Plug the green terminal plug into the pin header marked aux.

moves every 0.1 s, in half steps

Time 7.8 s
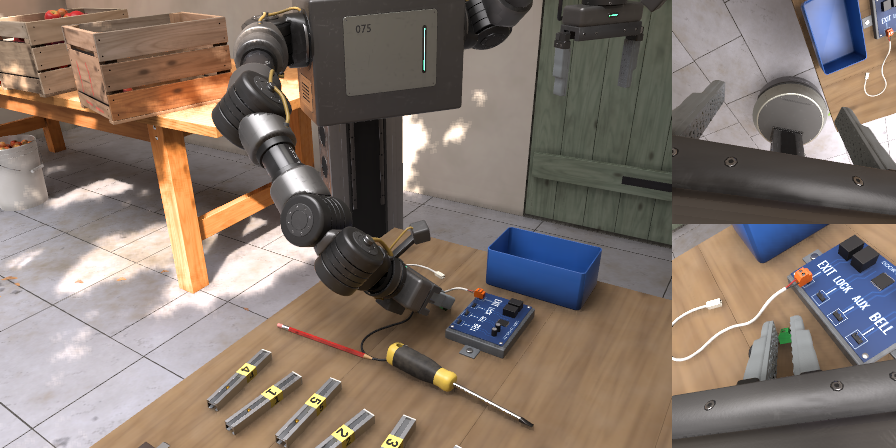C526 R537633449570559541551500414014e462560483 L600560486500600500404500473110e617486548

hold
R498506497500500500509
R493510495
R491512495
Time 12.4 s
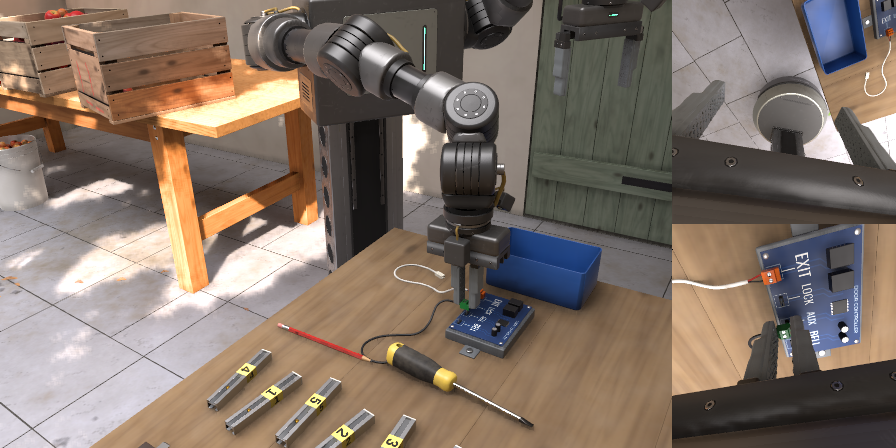C526 R543629439503600499580497440014e506543494 L600560486500600500404500473110e617486548

R500508500
R500510500
hold
hold
R500508500
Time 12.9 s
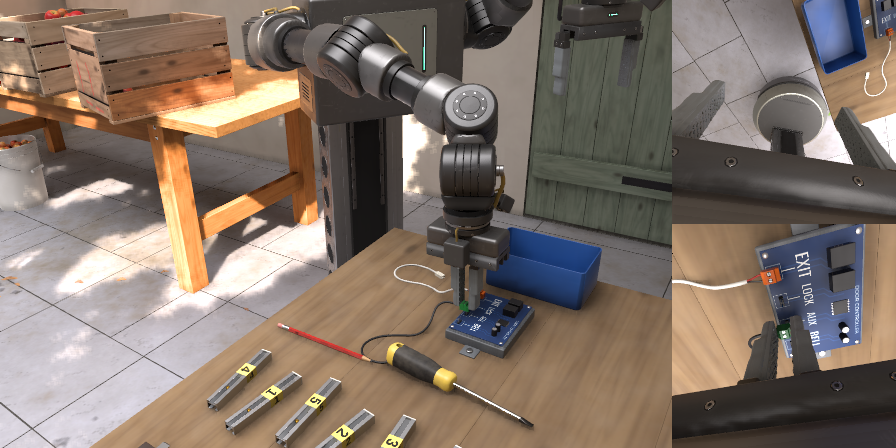C526 R543629439503600499580497440014e506543494 L600560487500600500404500473110e617486548

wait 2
R500512500
R500518500
R500520500
R500522500
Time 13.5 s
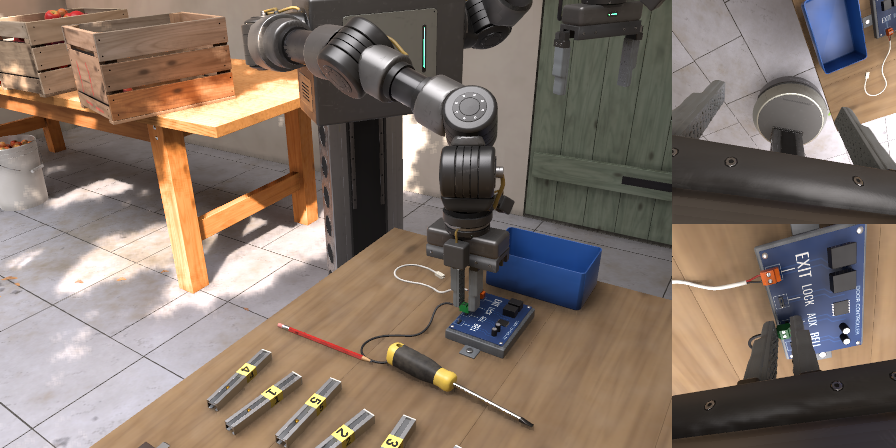C526 R543630439503600498580497440014e506544494 L600560487500600500404500473110e617486548

hold
hold
R500508500
R500500500
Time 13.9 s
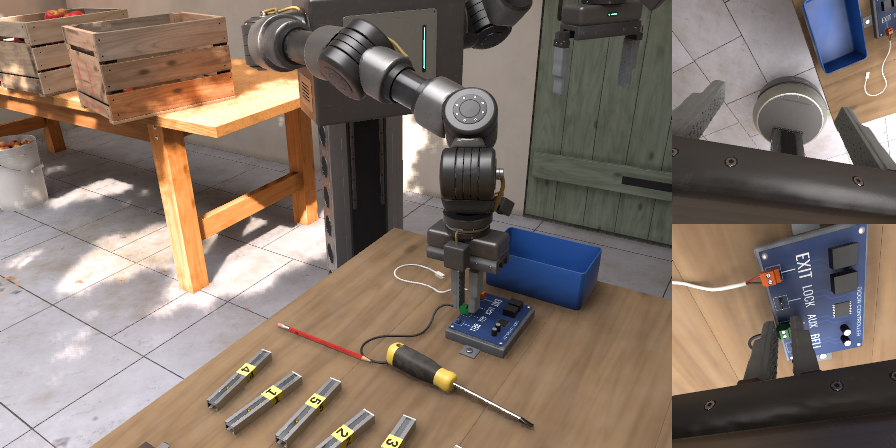C526 R543630439503600498580497440014e506544494 L600560487500600500404500473110e617486548

R500498500
hold
hold
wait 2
R500498500500500500510
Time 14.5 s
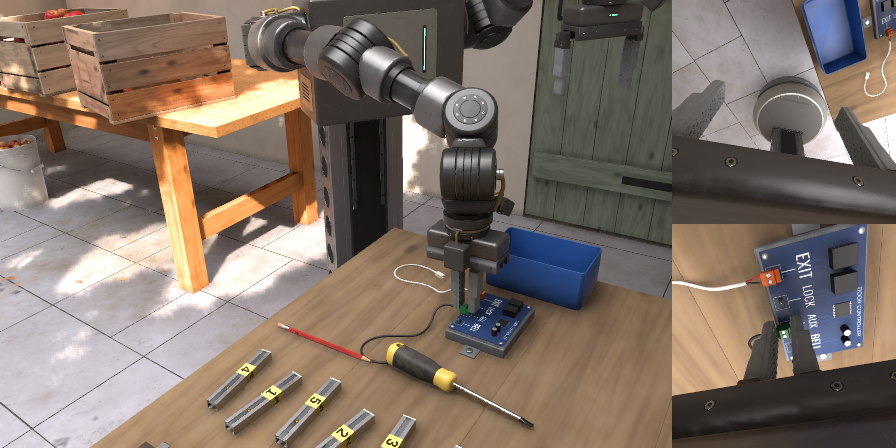C526 R543630439503600499580497440014e506544494 L600560486500600500404500473110e617486548

hold
hold
hold
R497494502
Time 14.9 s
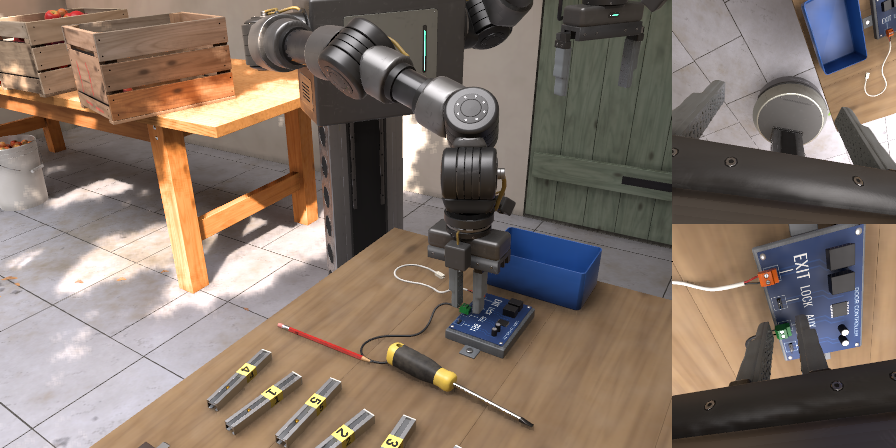C526 R543630439503600499580497440023e506544494 L600560486500600500404500473110e617486548

R497486502
R498464501
R500436503
R500412503
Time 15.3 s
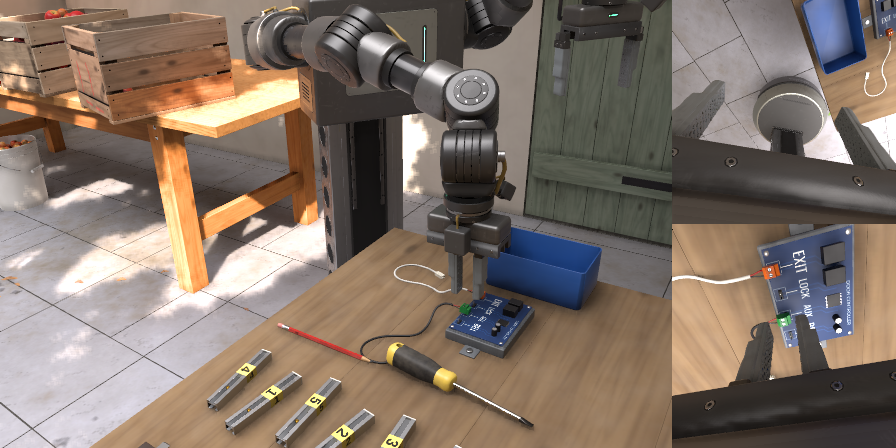C526 R543622439503600499580497440024e505539494 L600560486500600500404500473110e617486548

R500394503
R500410500
R500448500
hold
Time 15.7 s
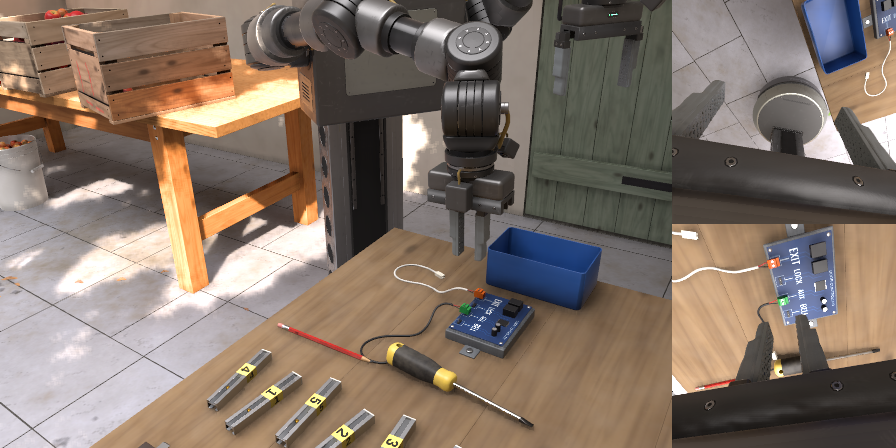C526 R543607439503600499580497440024e505528495 L600560487500600500404500473110e617486548

hold
hold
hold
hold
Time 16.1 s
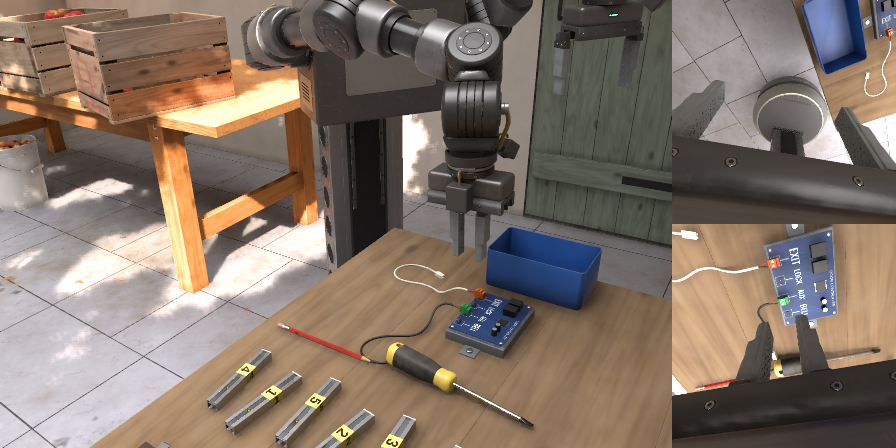C526 R543608439503600499580497440024e505528495 L600560486500600500404500473110e617486548

hold
hold
hold
hold
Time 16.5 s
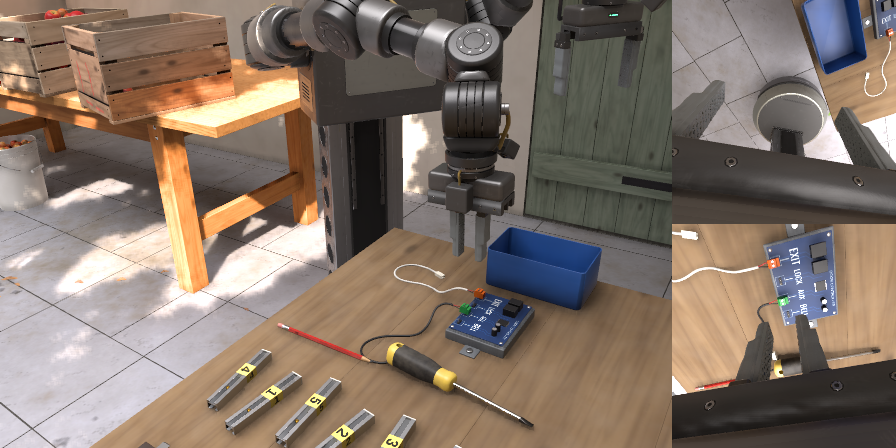C526 R543608439503600499580497440024e505528495 L600560486500600500404500473110e617486548

hold
hold
hold
hold
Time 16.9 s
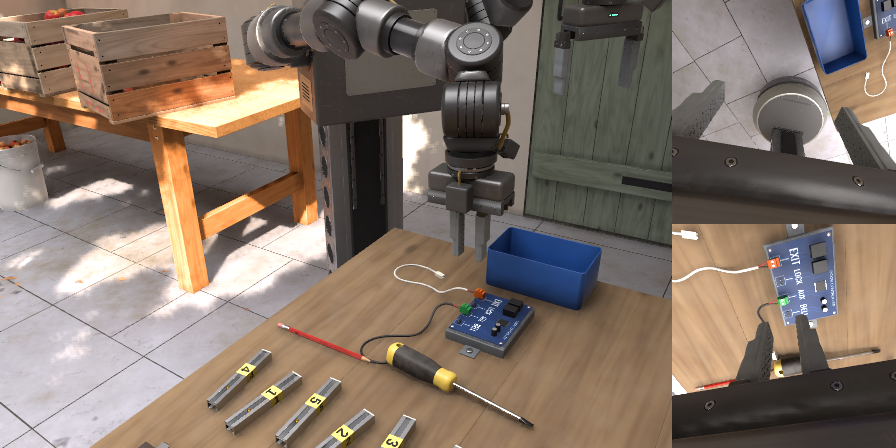C526 R543608439503600499580497440024e505528495 L600560486500600500404500473110e617486548

done
